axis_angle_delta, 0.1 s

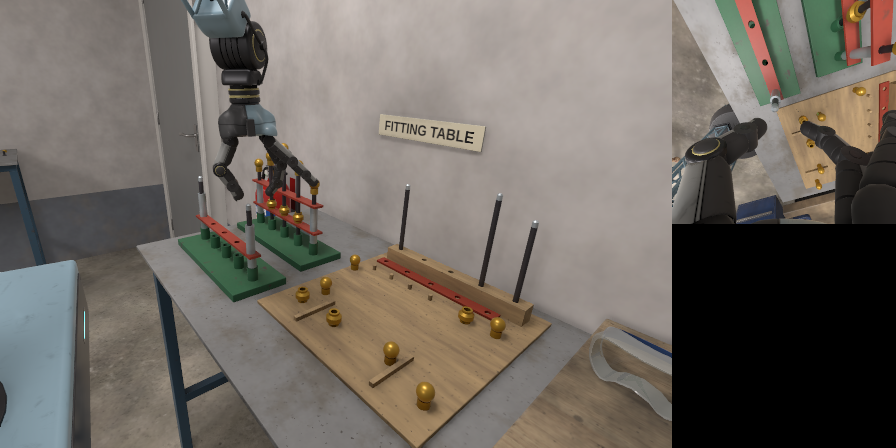R 487 471 249, 6 0 -100, 97 -24 6, 45, tips 0 -35 176, 30 124 157, 0 33 178, -30 125 157. Camera 219 -256 466, 52 78 -36, 84 -54 4

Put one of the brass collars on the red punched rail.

position: 1.8 -3.4 -1.9; rotation: -0.05 0.07 -1.00 7.8; gripper: 4.5; thumb: 0.0 0.0 0.0; index: 0.0 0.0 0.0; middle: 0.0 0.0 0.0; ring: 0.0 0.0 0.0
